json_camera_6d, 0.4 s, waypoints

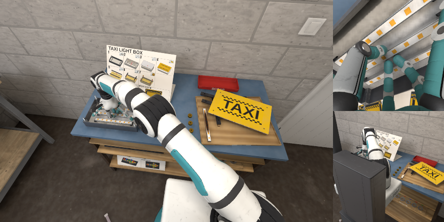R -299 12 936, 0 60 80, 13 -79 60, 18, tips 0 -17 146, 109 -35 133, 10 14 147, -10 14 147, -112 -36 130. Base. Head 8 53. Camera 796, 0 -60 -80
{"arm": {"position": [-0.299, 0.012, 0.936], "rotation": [-0.992, -0.105, 0.073, 0.128, -0.792, 0.597], "gripper": 0.018, "thumb": [0.000, -0.017, 0.146], "index": [0.109, -0.035, 0.133], "middle": [0.010, 0.014, 0.147], "ring": [-0.010, 0.014, 0.147], "little": [-0.112, -0.036, 0.130]}, "base": [0.000, 0.000, 0.000], "head": [0.140, 0.926]}

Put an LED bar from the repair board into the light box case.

{"arm": {"position": [-0.300, 0.014, 0.939], "rotation": [-0.992, -0.103, 0.076, 0.128, -0.795, 0.592], "gripper": 0.002, "thumb": [0.000, -0.007, 0.143], "index": [0.112, -0.036, 0.130], "middle": [0.004, 0.006, 0.144], "ring": [-0.005, 0.007, 0.144], "little": [-0.110, -0.036, 0.131]}, "base": [0.000, 0.000, 0.000], "head": [0.138, 0.926]}
